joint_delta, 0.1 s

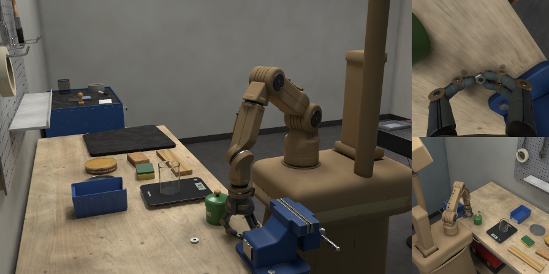R joints -27 48 108 -7 28 -115, 327 141 2, 0 0 -100, -71 71 0, 12, tips 0 -15 109, 10 11 110, -10 11 109. Torso joints 537. Camera 722 1049 580, -31 -91 -29, -95 33 -2

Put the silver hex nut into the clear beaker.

R500500500500500500488t500501499i500498499m500500499
